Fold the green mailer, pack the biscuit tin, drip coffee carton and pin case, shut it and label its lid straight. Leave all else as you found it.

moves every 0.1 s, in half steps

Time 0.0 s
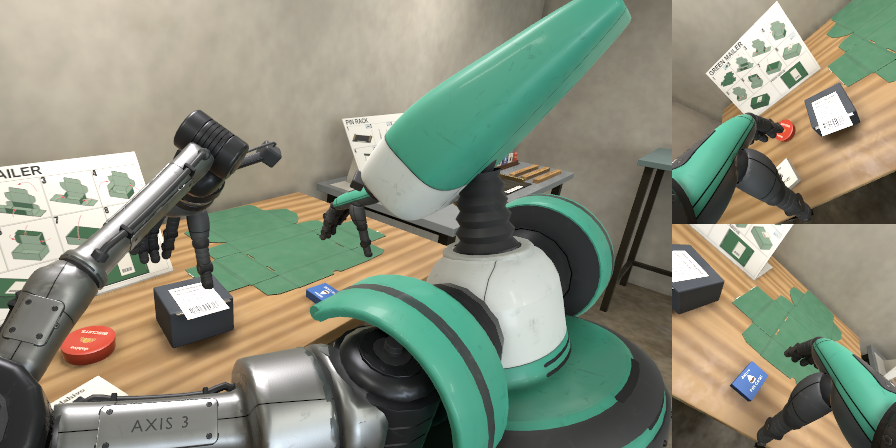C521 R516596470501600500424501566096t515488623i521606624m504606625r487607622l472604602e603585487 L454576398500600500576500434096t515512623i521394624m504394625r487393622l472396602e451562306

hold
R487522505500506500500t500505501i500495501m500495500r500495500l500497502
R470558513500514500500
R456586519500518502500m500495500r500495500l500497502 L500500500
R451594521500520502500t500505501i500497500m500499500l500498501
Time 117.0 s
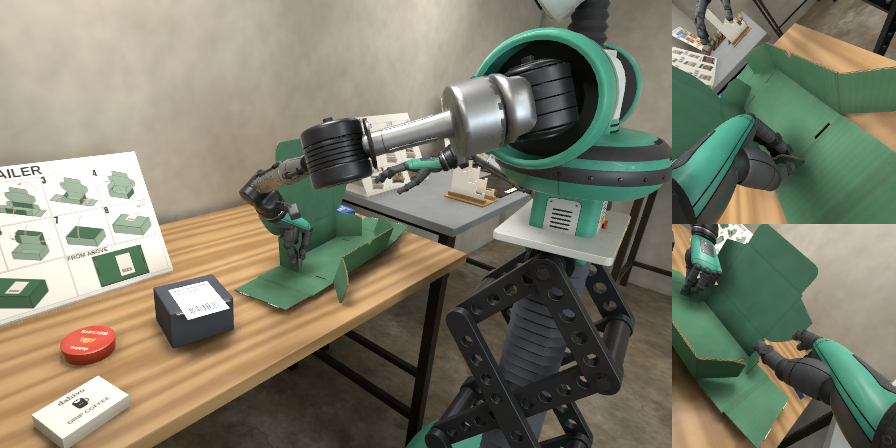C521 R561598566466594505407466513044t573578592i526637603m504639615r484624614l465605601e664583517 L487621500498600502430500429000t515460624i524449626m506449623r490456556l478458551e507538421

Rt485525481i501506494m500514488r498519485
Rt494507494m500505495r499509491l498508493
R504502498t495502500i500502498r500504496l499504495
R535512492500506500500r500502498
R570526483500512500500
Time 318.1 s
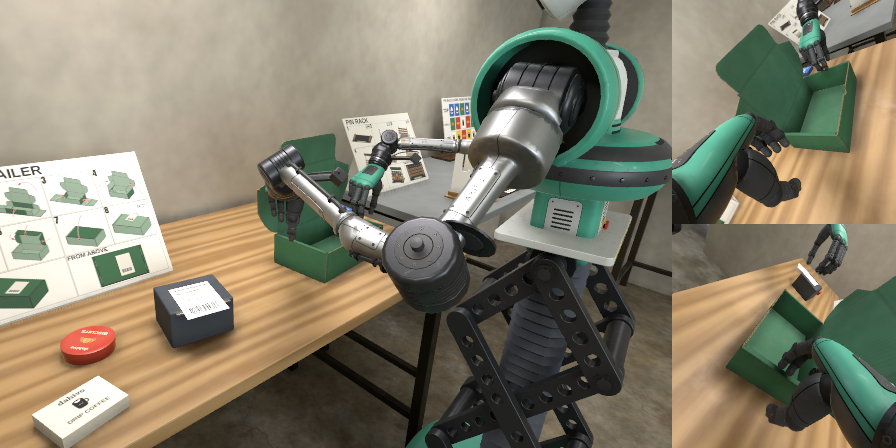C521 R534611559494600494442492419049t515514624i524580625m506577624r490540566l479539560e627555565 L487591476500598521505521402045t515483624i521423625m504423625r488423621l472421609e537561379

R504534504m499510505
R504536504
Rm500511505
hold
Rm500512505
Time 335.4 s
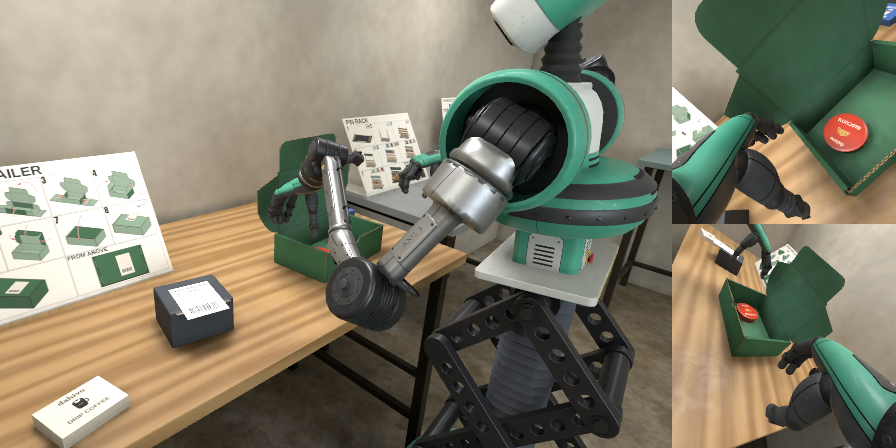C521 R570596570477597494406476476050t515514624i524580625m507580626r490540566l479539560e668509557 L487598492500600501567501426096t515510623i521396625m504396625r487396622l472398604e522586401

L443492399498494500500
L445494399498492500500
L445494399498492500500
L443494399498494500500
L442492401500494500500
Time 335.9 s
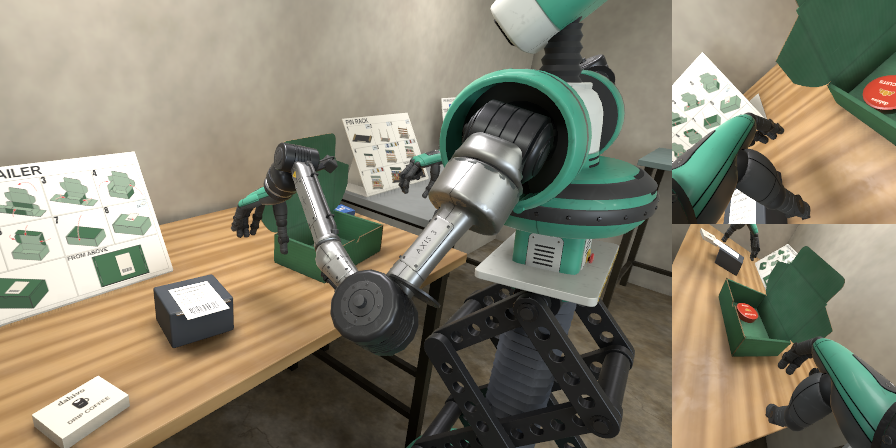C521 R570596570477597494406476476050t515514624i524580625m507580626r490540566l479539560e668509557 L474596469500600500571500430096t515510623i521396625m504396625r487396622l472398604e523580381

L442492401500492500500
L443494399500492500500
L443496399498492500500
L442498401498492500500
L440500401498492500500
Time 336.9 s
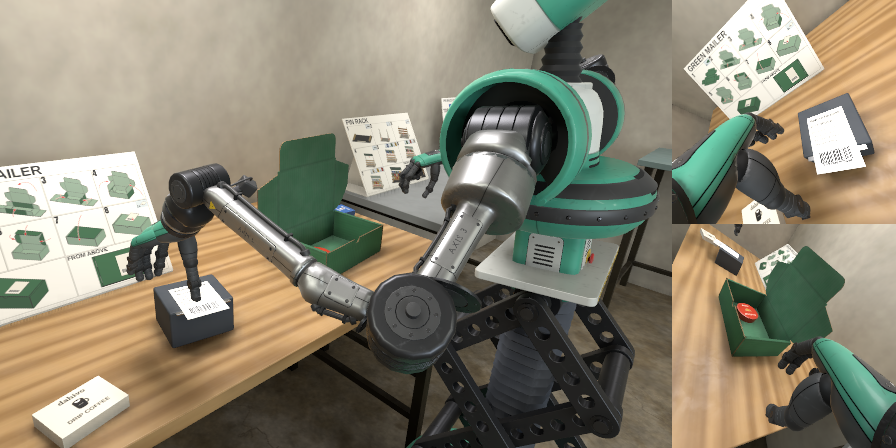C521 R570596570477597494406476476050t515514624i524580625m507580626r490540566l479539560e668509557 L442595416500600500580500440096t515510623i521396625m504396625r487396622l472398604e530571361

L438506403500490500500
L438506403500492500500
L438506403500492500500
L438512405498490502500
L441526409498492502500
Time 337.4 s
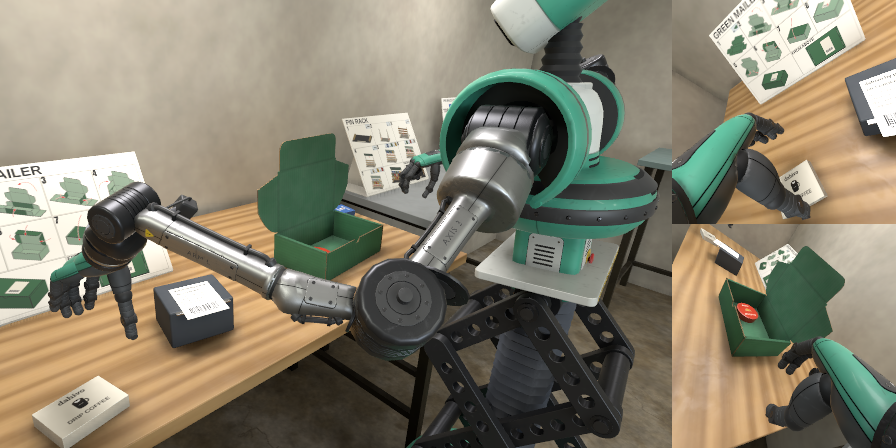C521 R570596570477597494406476476050t515514624i524580625m507580626r490540566l479539560e668509557 L426598391501600501585500447096t515510623i521396625m504396625r487396622l472398604e526566360

L455552429498494502500
L472582459
L490582485
L498546498500498500500
hold
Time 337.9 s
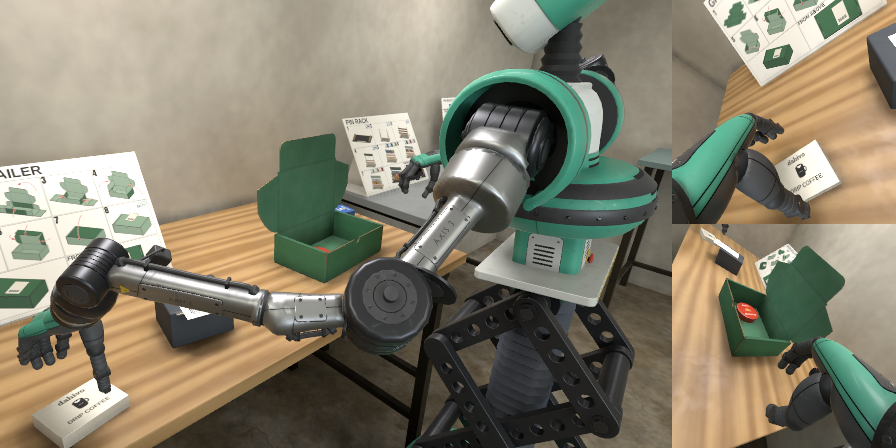C521 R569596570477597494406476476050t515514624i524580625m507580626r490540566l479539560e668509557 L421612383501600501586500449096t515510623i521396625m504396625r487396622l472398604e523568364

hold
L500500500
hold
hold
L499528494
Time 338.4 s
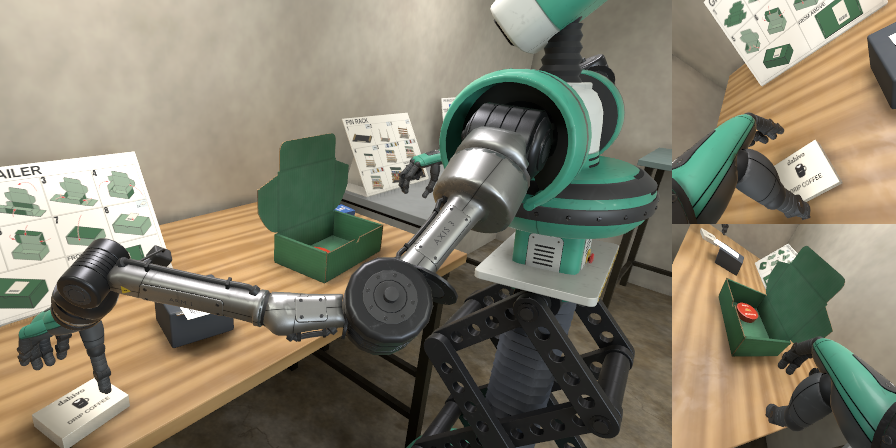C521 R570596570477597494406476476050t515514624i524580625m507580626r490540566l479539560e668509557 L420613383500600500586500449096t515510623i521396625m504396625r487396622l472398604e523568364

L497554490
L499562492500498500500
L498548496
L500540498
L500534500
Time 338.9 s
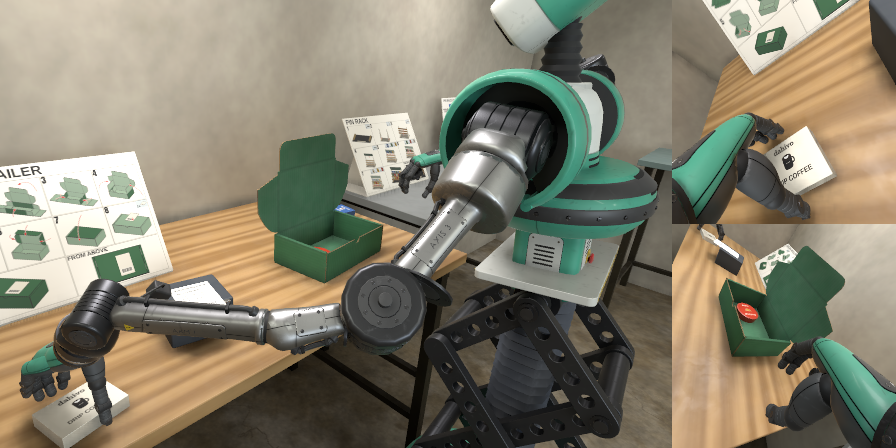C521 R570596570477597494406476476050t515514624i524580625m507580626r490540566l479539560e668509557 L420625381501600500587500450096t515510623i521396625m504396625r487396622l472398604e523571367

L500524502
hold
hold
hold
Lt500491501i500507500m500506500r500505500l500504502
Lt500485501i500512500m500511500r500510500l500509504
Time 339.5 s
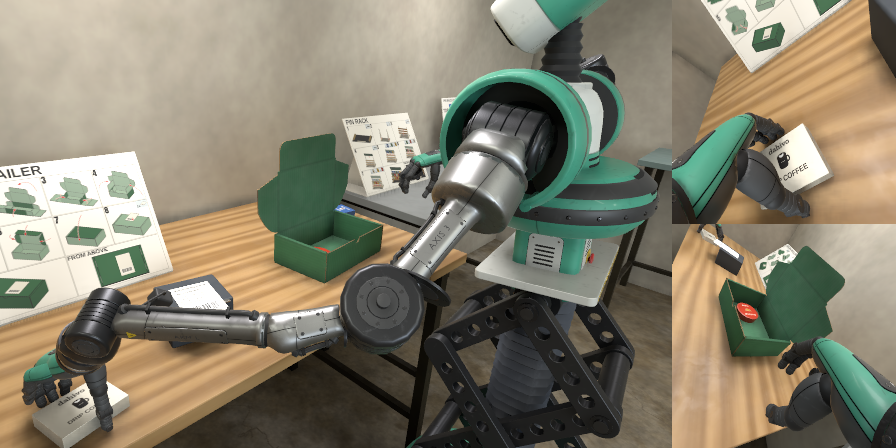C521 R570596570477597494406476476050t515514624i524580625m507580626r490540566l479539560e668509557 L420628381500600500587500450091t515506624i521401626m504399625r487398622l472401605e523572368

Lt500485501i500513500m500512500r500511500l500510504
Lt500488500i500512500m500512500r500511500l500511503
Lt500502500i500513500m500512500r500511500l500511501
Lt500499500i500501500m500504500r500507500l500503500
Lt500477499i500506500m500500499l500495498
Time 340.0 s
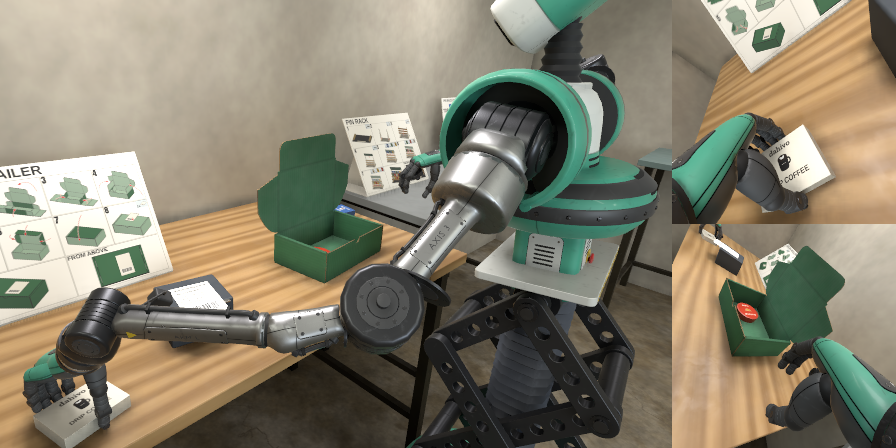C521 R570596570477597494406476476050t515514624i524580625m507580626r490540566l479539560e668509557 L420628381500600500587500450072t516501624i521415625m504414625r487414622l473417610e523572368

Lt501456494i500512500m500501500l500496499
Lt503446487i500522498m500508499r500506499l500501500
Lt502452488i500525498m500512499l500504501
Li500528497m501515498
Lt501454488r501510500l500503501
Ll500502500
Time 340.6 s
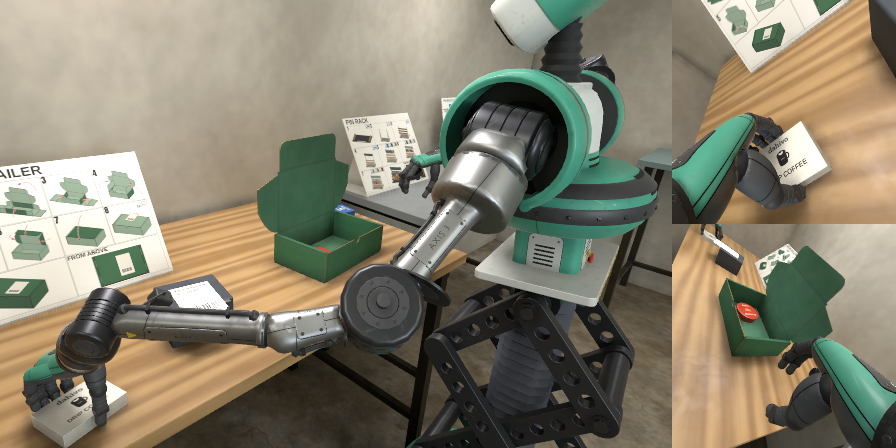C521 R570596570477597494406476476050t515514624i524580625m507580626r490540566l479539560e668509557 L420628381500600500587500450067t517492625i521410625m504410625r487411622l473414609e523572368

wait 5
Lt500453487m500513498
hold
L500492498
L500478498
L500456500
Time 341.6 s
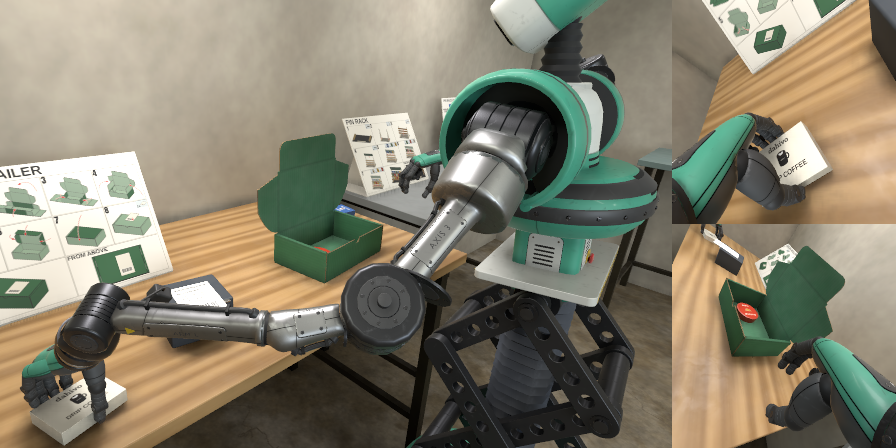C521 R570596570477597494406476476050t515514624i524580625m507580626r490540566l479539560e668509557 L420626381500600500587500450067t516493625i521411625m504410625r487411622l473414609e523571368

L502438500
L502424500
L500416498
L500410500t499453487l501502500
L500408500
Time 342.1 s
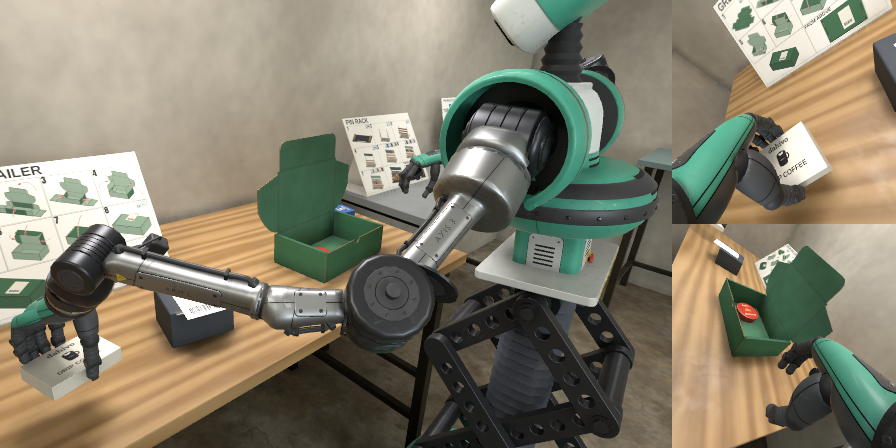C521 R570596570477597494406476476050t515514624i524580625m507580626r490540566l479539560e668509557 L420605381500600500587500450067t516493625i521411625m504410625r487411622l473414609e523566363

L502430500
L500464498l500500501
L500492500
hold
L500500500
hold
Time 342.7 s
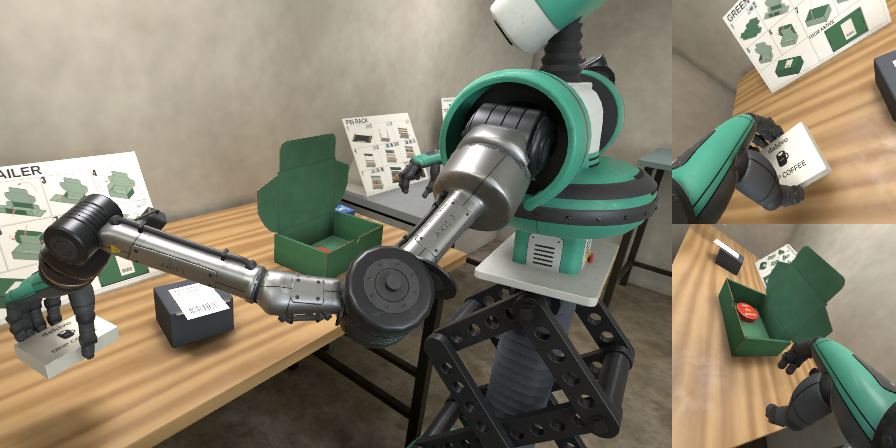C521 R570596570477597494406476476050t515514624i524580625m507580626r490540566l479539560e668509557 L420598381500600500587500450067t514493624i521411625m504410625r487410622l473414610e522563361

L505498507
L524496539500502500500
L546496573500504500500
L560494595500506500500
L564494599500506500500
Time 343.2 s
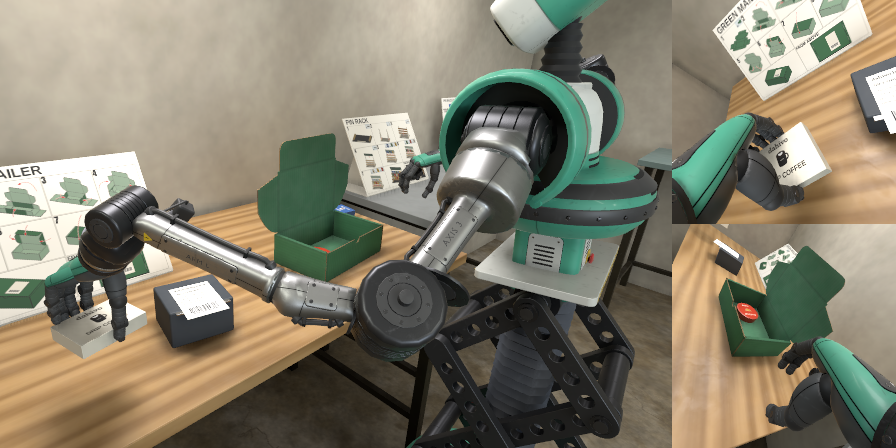C521 R570596570477597494406476476050t515514624i524580625m507580626r490540566l479539560e668509557 L428598394500600500585500448067t514493624i521411625m504410625r487410622l473414610e527567360

L562492599500504500500
L562494597500504500500t502453487l499500500
L562494597500506498500
L562494597500506498500
L562494599502506498500
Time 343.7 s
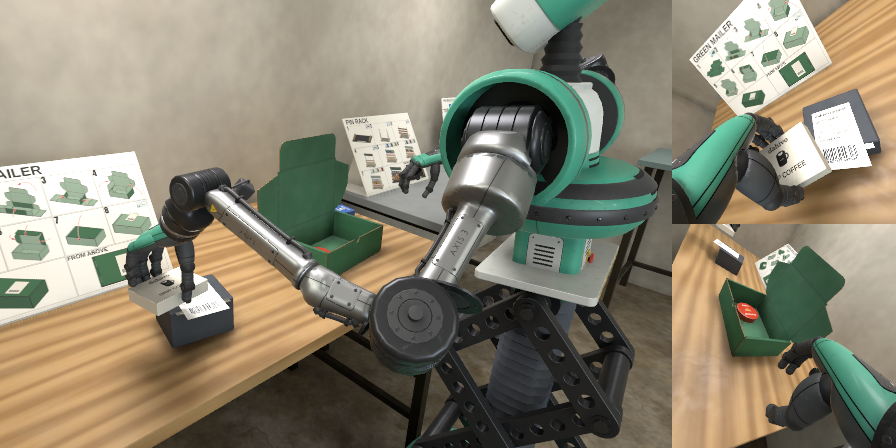C521 R570596570477597494406476476050t515514624i524580625m507580626r490540566l479539560e668509557 L444596419500600499583500445067t514493624i521411625m504410625r487410622l473414610e531572361

L562494599502504500500
L560496597502504500500
L560496597500504500500
L560498599
L560498599
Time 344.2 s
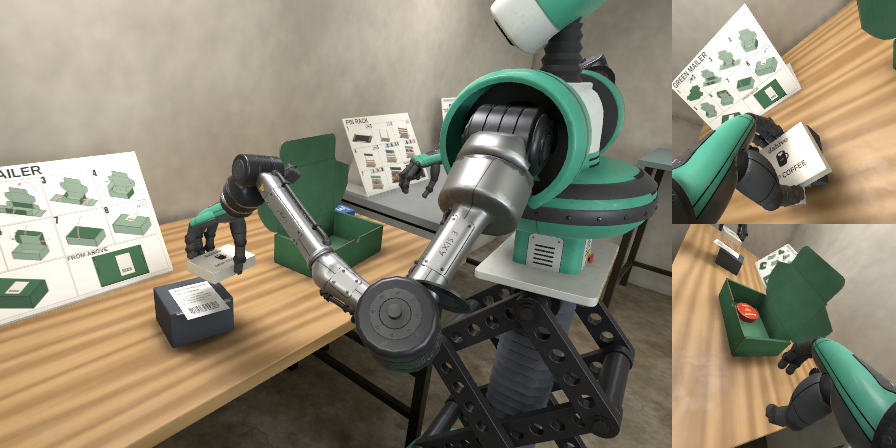C521 R570596570477597494406476476050t515514624i524580625m507580626r490540566l479539560e668509557 L459596444500600499581500442067t514493624i521411625m504410625r487410622l473414610e528575367

L560500599502502498500
L560502599
L560502599
L560502599
L560502597
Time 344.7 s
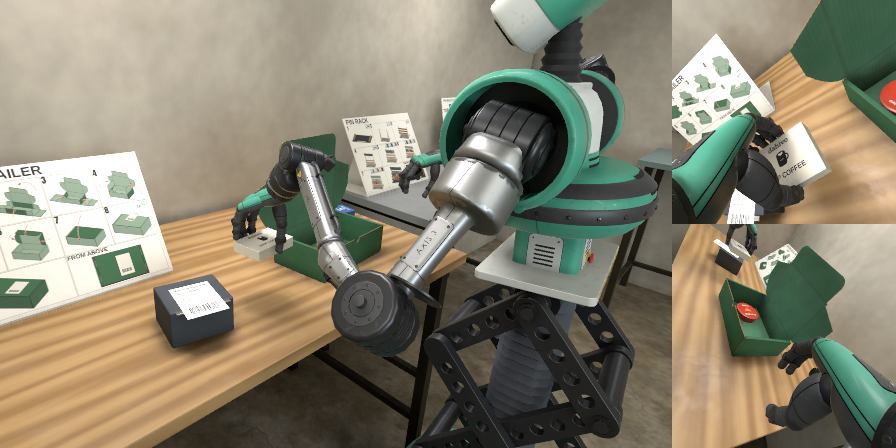C521 R570596570477597494406476476050t515514624i524580625m507580626r490540566l479539560e668509557 L475596469501600500581499441067t514493624i521411625m504410625r487410622l473414610e523581382

L560504597t503453488m501514499l499500500
L560504599
L558504599
L558504599
L560504597502500500500
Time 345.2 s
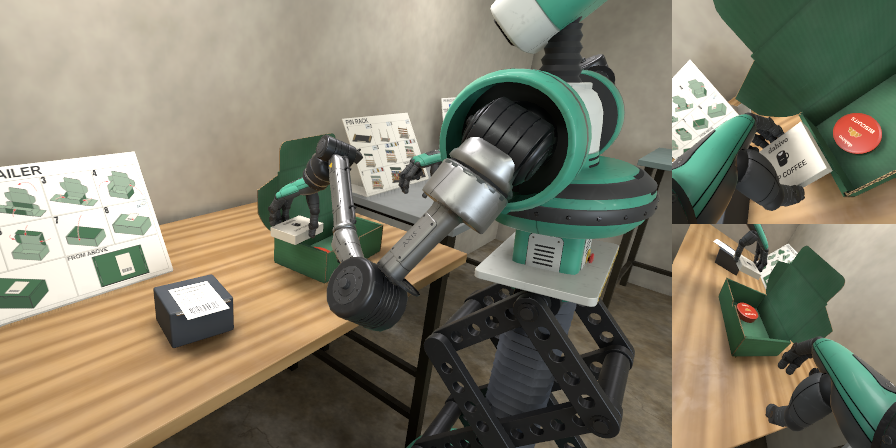C521 R570596570477597494406476476050t515514624i524580625m507580626r490540566l479539560e668509557 L490598495501600500581499441067t515493624i521411625m504410626r487410622l473414609e522586405

L560502599
L560504599
L560504599e503486585
L562504597e483468579
L560504597e483462579
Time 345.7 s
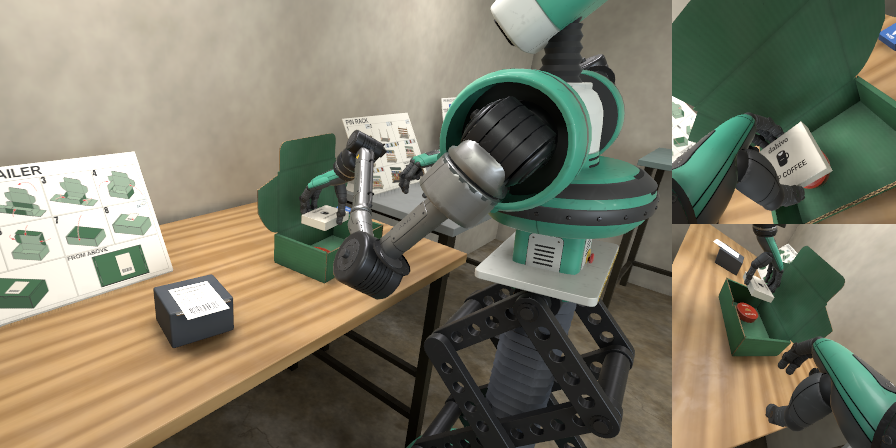C521 R570596570477597494406476476050t515514624i524580625m507580626r490540566l479539560e668509557 L504599518500600500581500441067t515493624i521411625m504410626r487410622l473414609e523584427

L556508595e507470581
L545530585
L533558570
L513588544
L498602520
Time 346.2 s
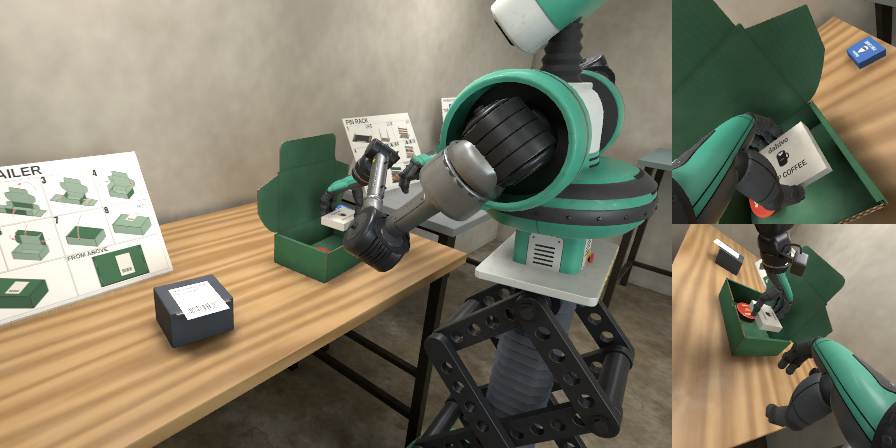C521 R570596570477597494406476476050t515514624i524580625m507580626r490540566l479539560e668509557 L516607539500600500581500441067t515493624i521411625m504410626r487410622l473414609e529580442

L491592505
L492570501
L496548500
L500534498
L500518498
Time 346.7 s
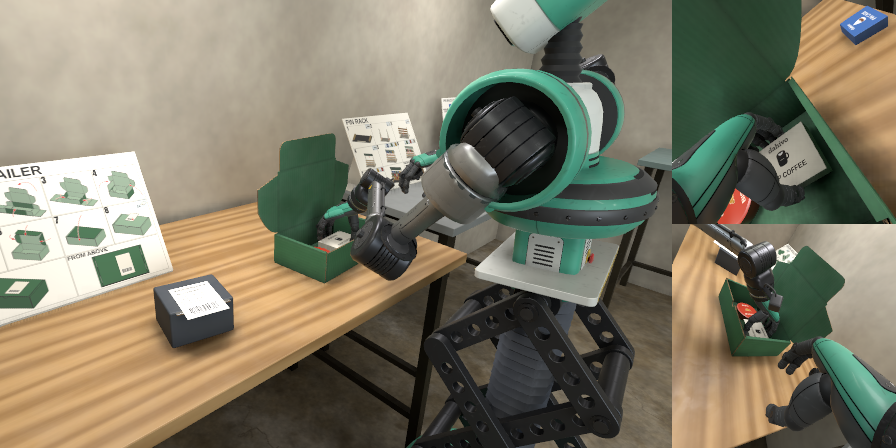C521 R570596570477597494406476476050t515514624i524580625m507580626r490540566l479539560e668509557 L515627541500600500581500441067t515493624i521411625m504410626r487410622l473414609e532584440

hold
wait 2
Lt501464493i499520499m500510499r501507500l501500500
Lt500487500i500507501m500504500r500502500l501500500
Lt500501500i500499500m500499500r500499500l500499500
Lt500501500i500499500m500499500r500499500
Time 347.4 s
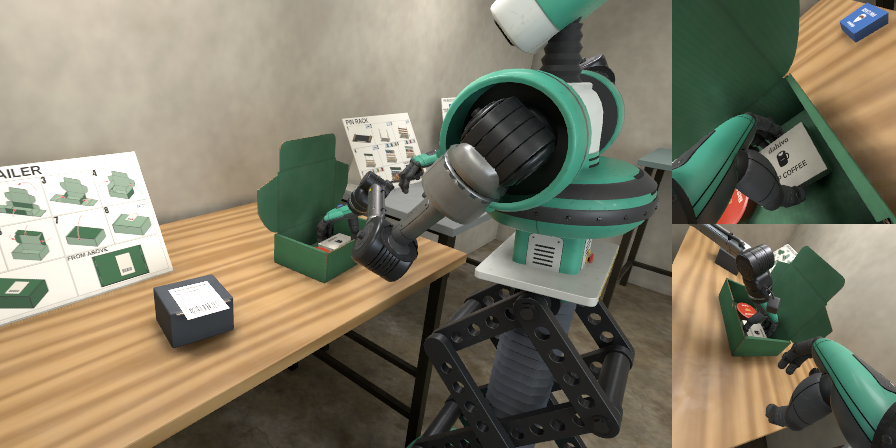C521 R570596570477597494406476476050t515514624i524580625m507580626r490540566l479539560e668509557 L515628541500600500581500441070t515495625i521410626m504410626r487410622l473413609e532584440

Lt500501500i500498500m500498500r500498500
Li500498500m500498500r500497500l499497500
Lt500504499i500495500m500494500r500494500l499494498
Lt500511499i500490500m500490500r500490500l500490496
Lm500490500r500490500l500492497
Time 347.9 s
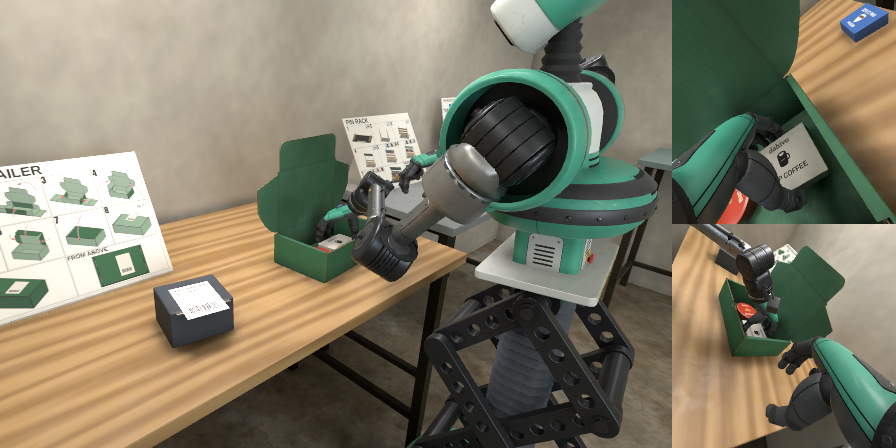C521 R570596570477597494406476476050t515514624i524580625m507580626r490540566l479539560e668509557 L515628541500600500581500441082t515500624i521403626m504403626r487403622l473409608e532584440

Lt500506500i500496500m500495500r500494500
Lt500500501i500502500m500500499r500500499l499496498
Li500503500m500503500r500503500
Li500503500m500504500r500504500
Lt500499500
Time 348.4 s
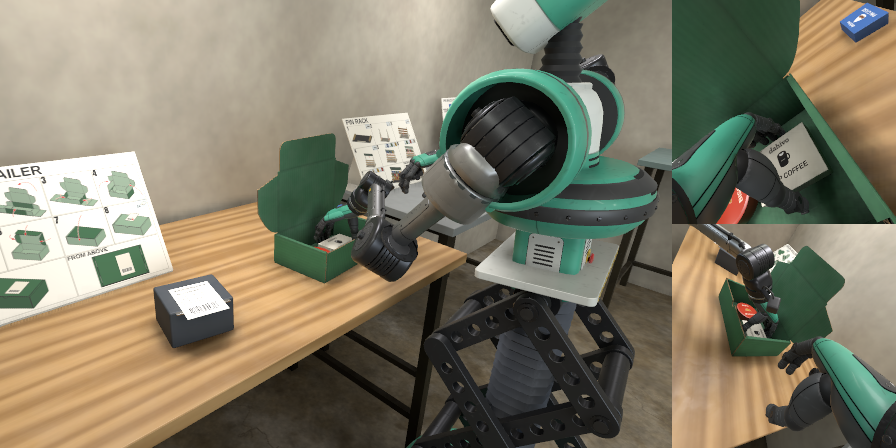C521 R570596570477597494406476476050t515514624i524580625m507580626r490540566l479539560e668509557 L514628541500600500581500441090t515506625i521401626m504400626r487400622l472401605e532584440

hold
Ll500501500
L500496500
L500478500l500501501e490492503
L500454500l500501501
L502434498
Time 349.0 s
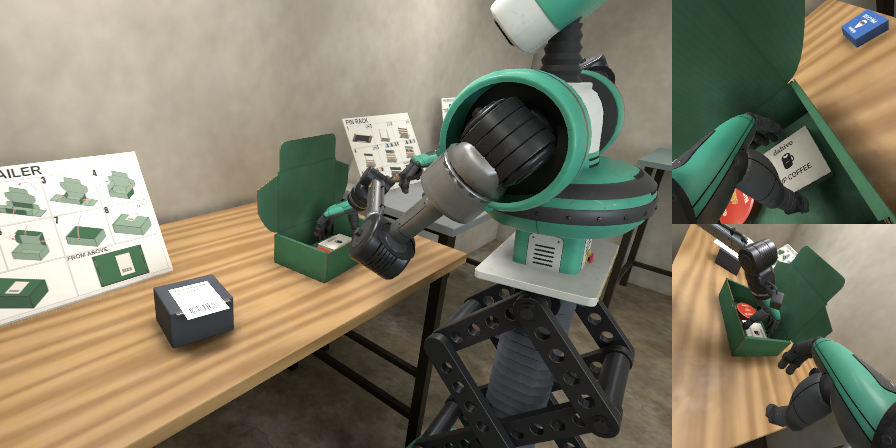C521 R570596570477597494406476476050t515514624i524580625m507580626r490540566l479539560e668509557 L514625541500600500581500441088t515505624i521402626m504402626r487401622l472402605e530583440

L505424492l500499500
L507412487
L509406477500502502500
L499418452502504504500
L486438424505506509500e464508438
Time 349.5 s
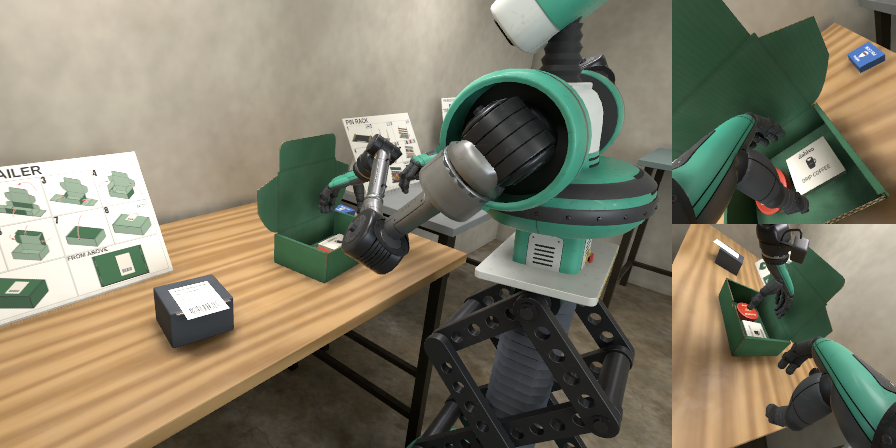C521 R570596570477597494406476476050t515514624i524580625m507580626r490540566l479539560e668509557 L516602536499600502580502440088t515505624i521402626m504402626r487401622l472402606e527581439

L476458405507506511500e461514411
L475470397507506511500e467512400
L473476396507506511500
L469478398509508511500
L463482399511508513500
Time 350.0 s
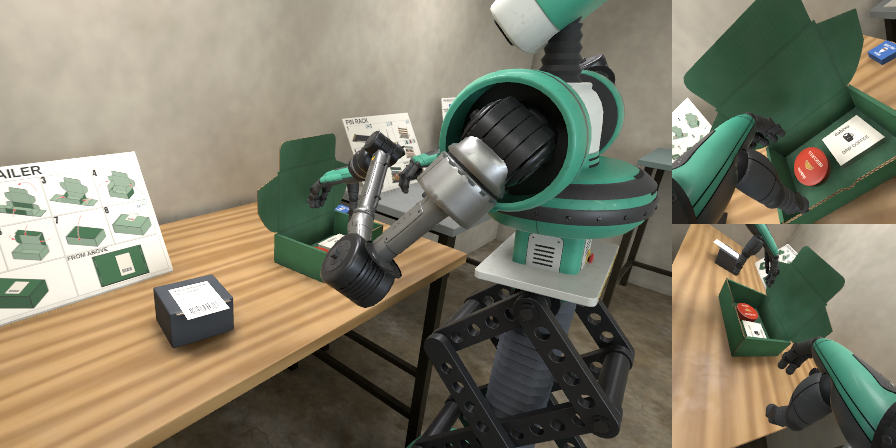C521 R570596570477597494406476476050t515514624i524580625m507580626r490540566l479539560e668509557 L508593511489599510576515437088t515505624i521402626m504402626r487401622l472403606e519583413

L456484401512506515500
L450490402514506516500
L446494406516506518500e498446349
L442496407516506520500
L441496409518506520500
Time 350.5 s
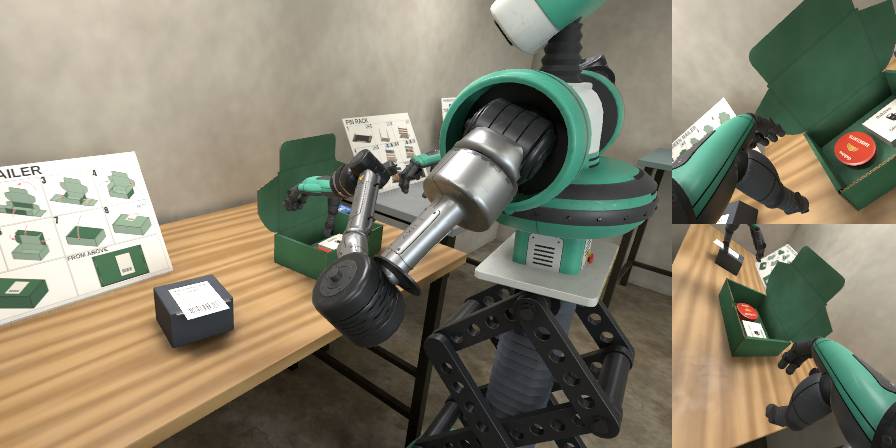C521 R570596570477597494406476476050t515514624i524580625m507580626r490540566l479539560e668509557 L495590487475594524568535436088t515505624i521402626m504402626r487401622l472403606e518573376

L441496409518506518500
L447496416516506518500
L467496448511506511500
hold
hold
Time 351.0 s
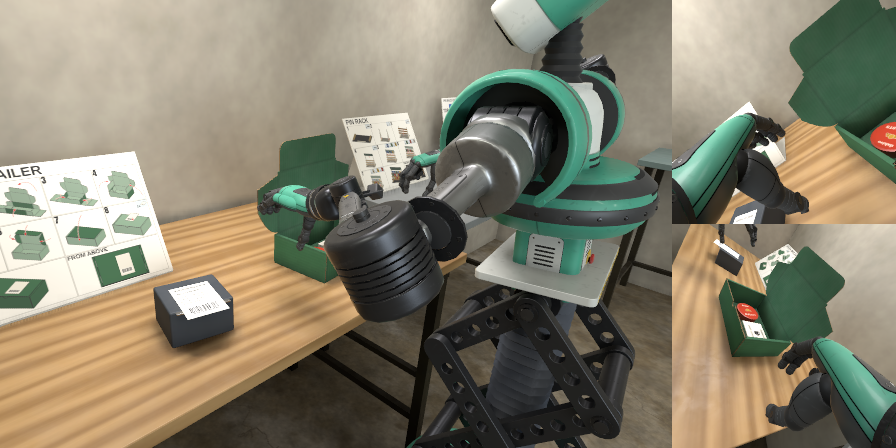C521 R570596570477597494406476476050t515514624i524580625m507580626r490540566l479539560e668509557 L484589472466586537560550438088t515505624i521402626m504402626r487401622l472403606e520548354

hold
hold
L500500498
Rt500499500i500501501
Rt500494501i499508501m500504500r500499505l500499501
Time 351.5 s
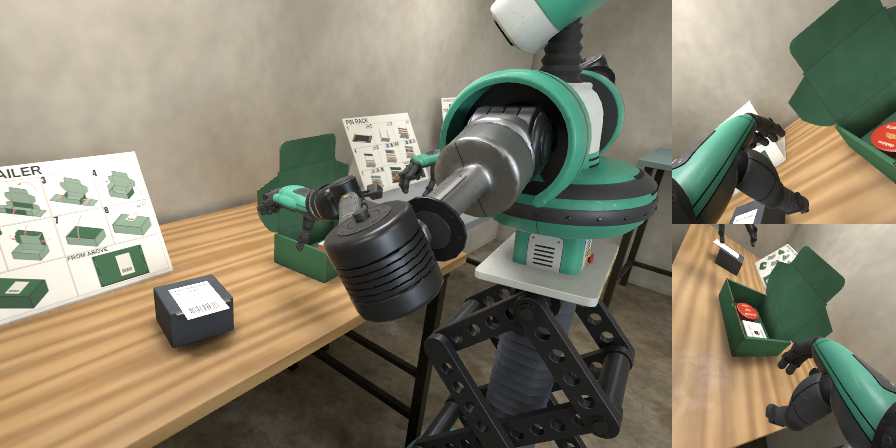C521 R570596570477597494406476476050t515514624i524580625m507580626r490540566l479539560e668509557 L484589472466587536560550438088t515505624i521402626m504402626r487401622l472403606e520548354

Rt500484501i498513501m499513501r500502525l501497513
Rt500478499i498521499m498521500r497527550l499509537
Rt500480498i498519498m498522500r497560549l495541547
Rm498515499r496559531l491561531
Rr500543507l494553508
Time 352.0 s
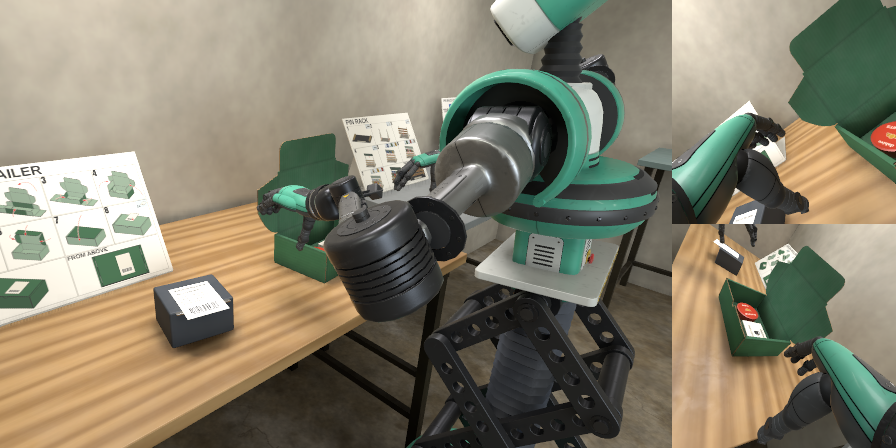C521 R570596570477597494406476476096t515489623i521605624m504605626r486595624l473584609e668509557 L484589472466587536560550438088t515505624i521402626m504402626r487401622l472403606e520548354

Rr501517498l498528495
Rr501508498l500511496
R498498502l500505498
R487494507501504506500l500504498
R468484517506508515500
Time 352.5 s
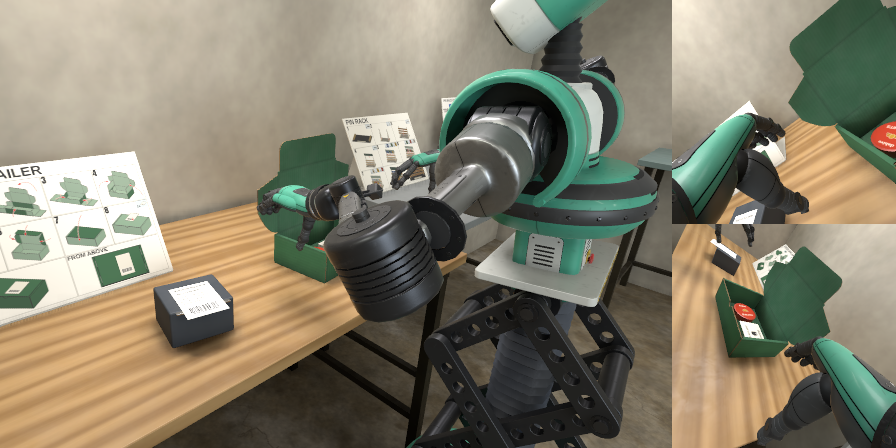C521 R568595571474597495406474478096t515488623i521606624m504606626r487607621l472603603e668509557 L484589472466587536560550438088t515505624i521402626m504402626r487401622l472403606e520548354

R448472531509516525500
R431458547513522532500
R421444562514532538500
R417432576516540542500
R422424588513548544500
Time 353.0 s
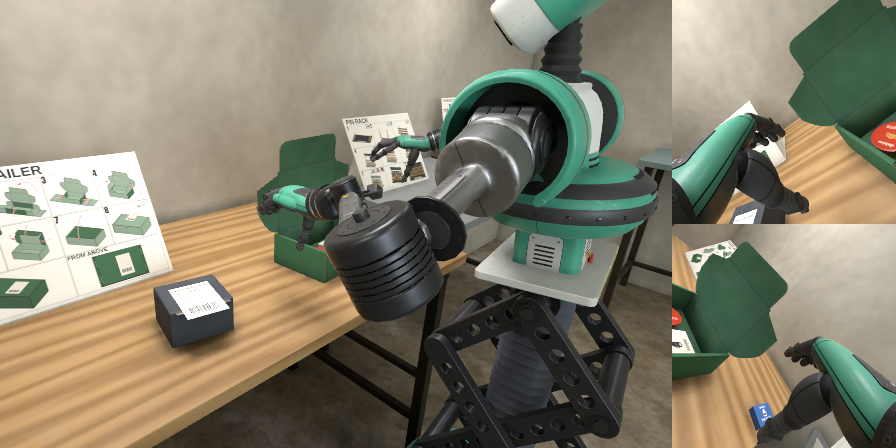C521 R549581587448584516415448497096t515488623i521606624m504606625r487607621l472604602e670523559 L484589472466587536560550438088t515505624i521402626m504402626r487401622l472403606e520548354

R433422597510556539500e483598506
R451428601504562535500e478604502
R471448599495564524500e470610497
R484464591486562517500e456612493
R498496574475556503500e445606490
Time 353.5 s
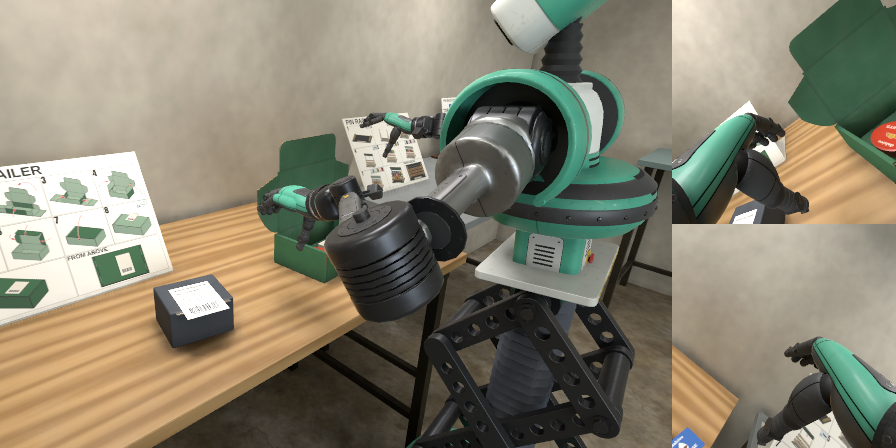C521 R540568613447573543438432539096t515488623i521606624m504606625r487607621l472604602e663547559 L484589472466587536560550438088t515505624i521402626m504402626r487401622l472403606e520548354

R506526553469548489500e439596485
R509552527462534476500e435584483
R506566497459516467500e435570483
R501568470460500463500e437556485
R495560453463488466500e443544486
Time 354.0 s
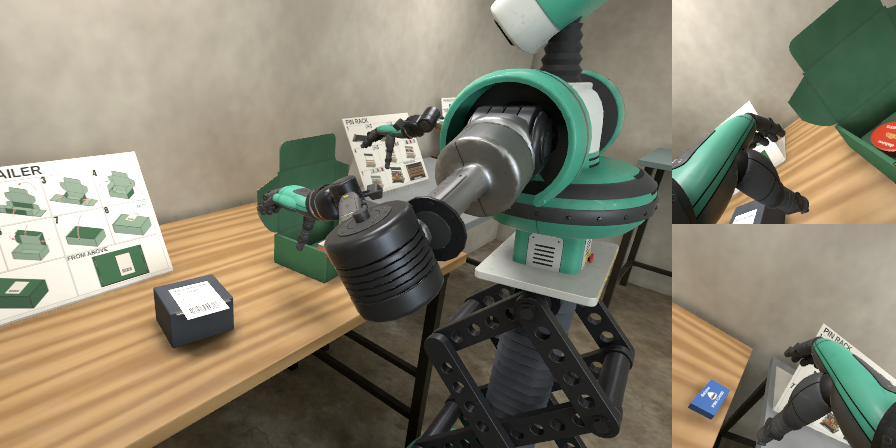C521 R543583613475594523435466568096t515488623i521606624m504606625r487607621l472604602e648567556 L484589472466587536560550438088t515505624i521402626m504402626r487401622l472403606e520548354

R492548445467482472500e449534488
R492534447472480479500e459524490
R493522457479482486500e469516493
R495510473489488491500e480508496
R497504488494494495500
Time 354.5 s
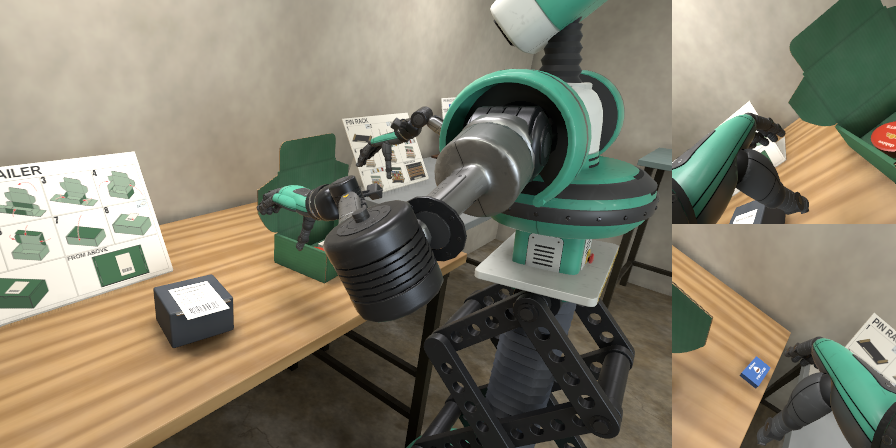C521 R541590602487599502423489562096t515488623i521606624m504606625r487607621l472604602e638573553 L484589472466587536560550438088t515505624i521402626m504402626r487401622l472403606e520548354

hold
hold
R470516517496508498500t500501501i500499501m500498500r500498500l500499501
R438532534492514497500t500504501i500496501m500495500r500494500l500497502
R417540543490516495500t500505501i500495501
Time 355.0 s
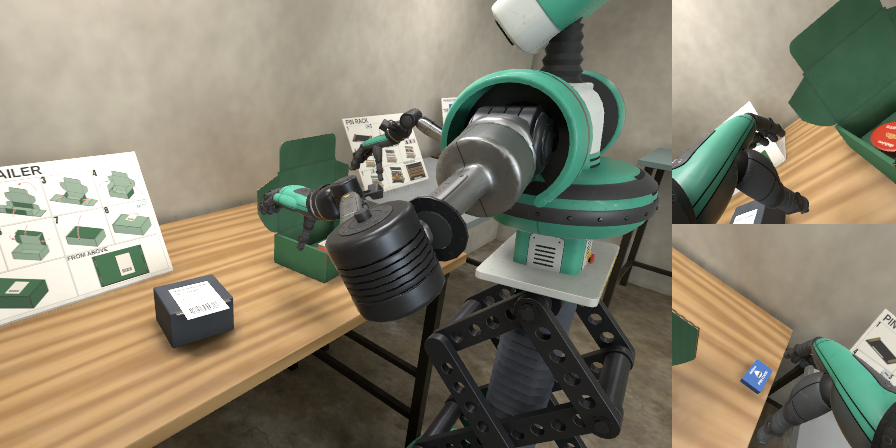C521 R534594606489599498426494567096t515490624i521601626m504603625r487603621l472602603e630573554 L484589472465587536560550438088t515505624i521402626m504402626r487401622l472403606e520548354

R417542543492516495500t500504501i500499500m501500500l500497502
R423548540494516497500t500511503i500498500m500499500
R434558535494516497500t500501501i500505499m500498500
R457572526t500505501i500503499m500498500
R476580514500506500500t501517502i500497501m500495501
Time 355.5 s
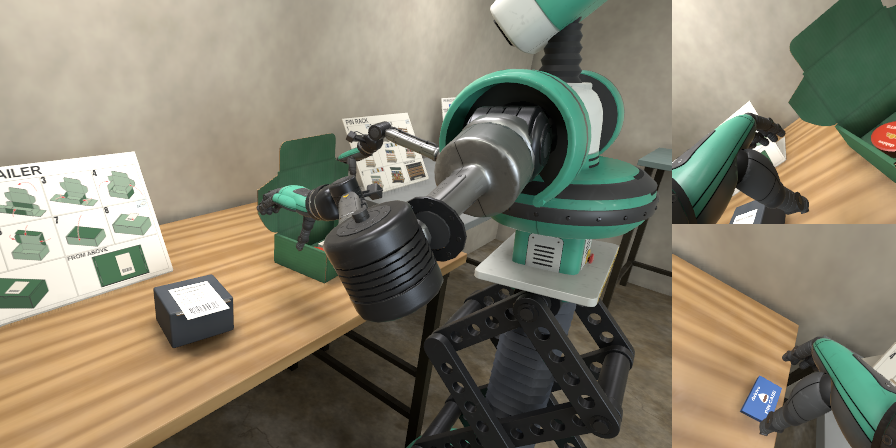C521 R519608614492599492433501575087t515497625i521598627m504601625r487601621l472600605e608568553 L484589472466587536560550438088t515505624i521402626m504402626r487401622l472403606e520548354

R493558505t501533501i500487502m500491500
R500524502t500494499i500505499m500501500
Rt500495499i500504499m500500499
R500500500t500475497i500511497m500505500
R500504500t500487497
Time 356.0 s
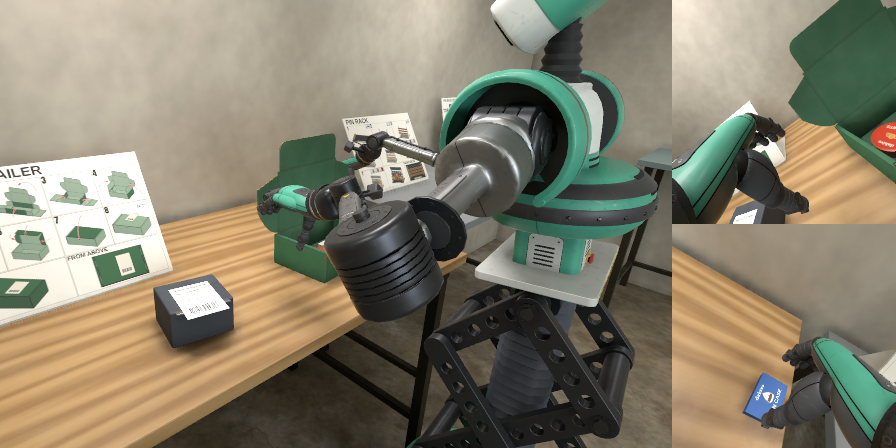C521 R518615615492599493434500575083t515500626i521598626m504599626r487601621l472600605e606569551 L484589472466587536560550438088t515505624i521402626m504402626r487401622l472403606e520548354

R504526500
R508550503
R506554503
R502544502
R500536500
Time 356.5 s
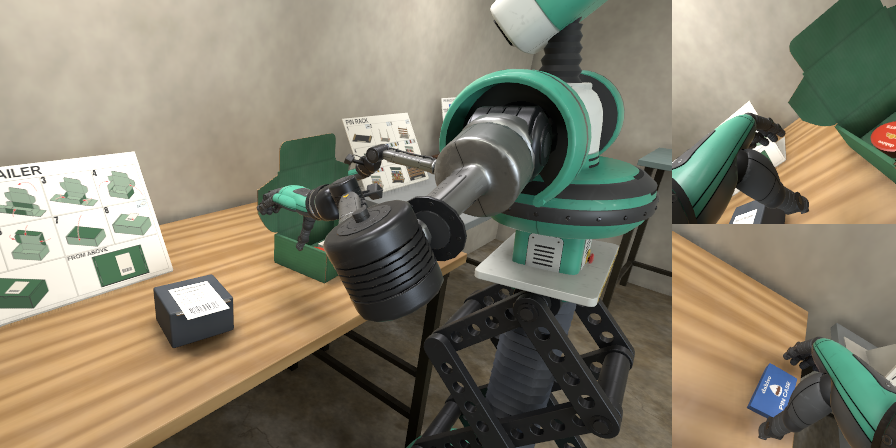C521 R519626615492599493434500575092t515493624i521601625m504600626r487601621l472600605e606571550 L484589472466587536560550438088t515505624i521402626m504402626r487401622l472403606e520548354

R502534500
R502522500
hold
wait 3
Rt500504500i500497500m500498499r500497500l500499501
Rt500510500i500491500m500493499r500491500l500495503
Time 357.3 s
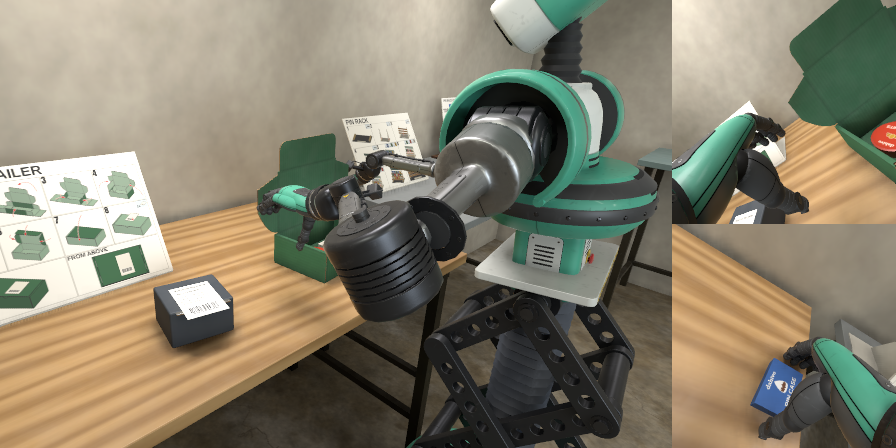C521 R519630615492599493434500575092t515493624i521600625m504600626r487601621l472600605e605571549 L484589472466587536560550438088t515505624i521402626m504402626r487401622l472403606e520548354

Rt500513500i500488500m500489500r500487500l500491504
Rt500512500i500488500m500487500r500487500l500490504
Rt500513500i500488500m500488500r500487500l500491502
Rt500502500i500493500m500488500r500488500l501489501
Rt500511500i500497500m500499500r500499500l500496500
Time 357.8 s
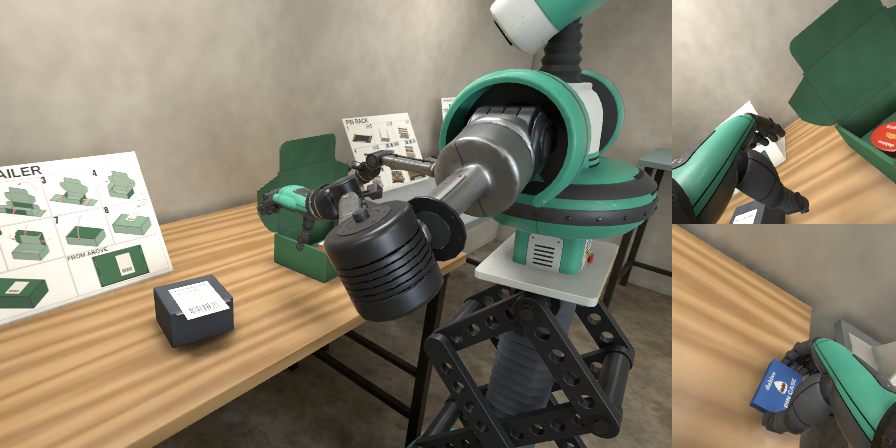C521 R519630615492599493434500575066t516504624i520585625m504585625r487584622l472585609e605571549 L484589472466587536560550438088t515505624i521402626m504402626r487401622l472403606e520548354

Rt501531497i500490500m500498500r501498500
Rt502549489i500483498m500495498r501497500l500502500
Rt502549487i500477497m500489498
Ri500473496m500485497l500499500
Ri500472496l500498500
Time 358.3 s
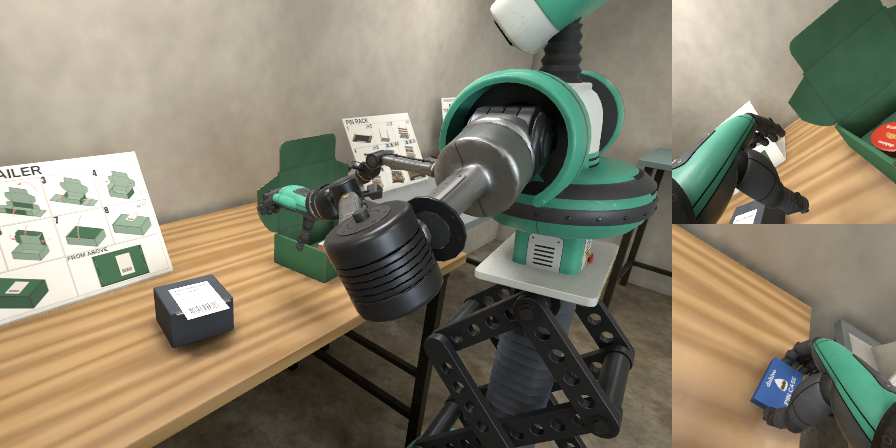C521 R519630615492599493434500575062t517510625i521587625m504587625r487587622l472584609e605571549 L484589472466587536560550438088t515505624i521402626m504402626r487401622l472403606e520548354

Rt501545487
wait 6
Rt500545487m501485498
R500496500
R500480500
R500458500
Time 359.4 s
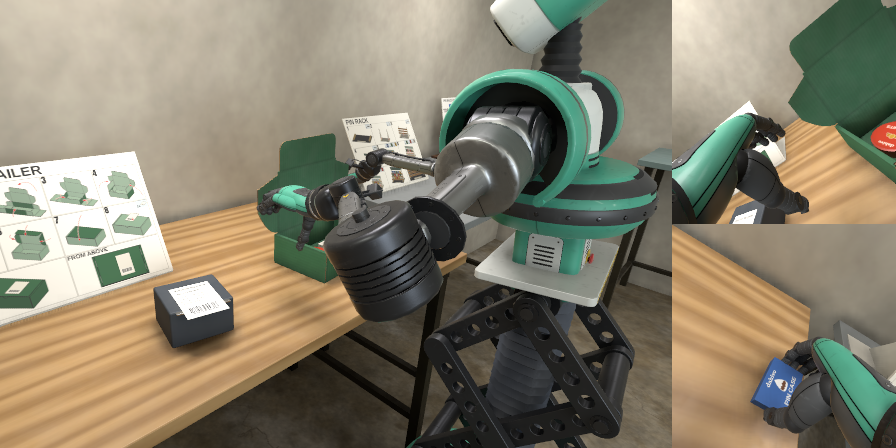C521 R519627615492599493434500575062t516510625i521587625m504587625r487587622l472583609e605571549 L484589472466587536560550438088t515505624i521402626m504402626r487401622l472403606e520548354

R504424500
R506398503
R507384507
R507390507
R504428504
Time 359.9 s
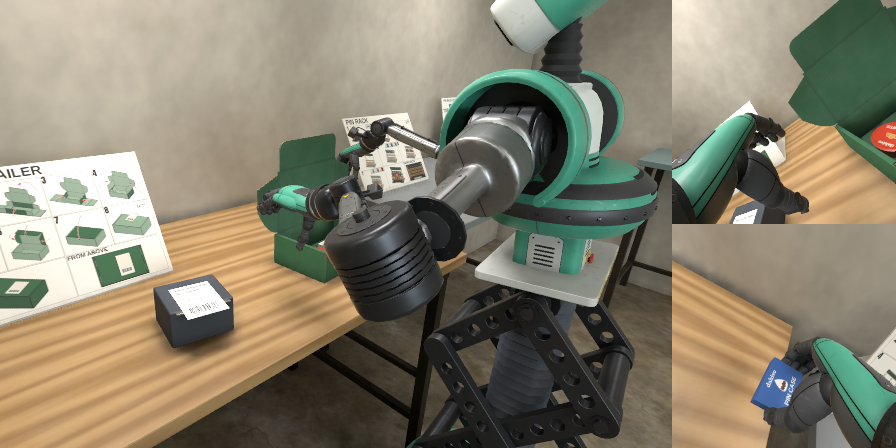C521 R520602616492599494435499576062t516510625i521587625m504587625r487587622l472583609e608568553 L484589472466587536560550438088t515505624i521402626m504402626r487401622l472403606e520548354

R502472500
hold
L500500500
R506498497
R533496473500494500500
R564494447500490500500
